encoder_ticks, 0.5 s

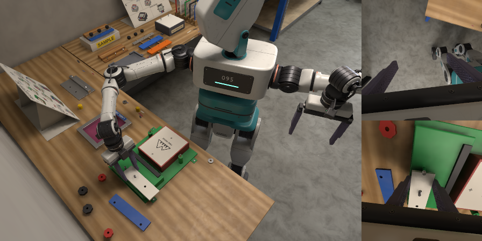R joints 80 54 -80 83 -87 82 -41, 536 -297 59, 7 22 -97, -93 36 2, 56. L joints 157 78 -117 123 123 -115 49, 280 350 289, 0 0 -100, 0 -100 0, 128. Torso joints 375. Base. Camera 972 124 1026, -61 -25 -75, -35 94 -2
2955,2660,1139,2993,1058,2977,1584,56,3834,2933,714,3442,3450,743,2604,128,375,0,0,2048

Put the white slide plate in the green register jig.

2948,2658,1136,2989,1054,2971,1580,47,3833,2931,714,3441,3450,744,2605,128,375,0,0,2048
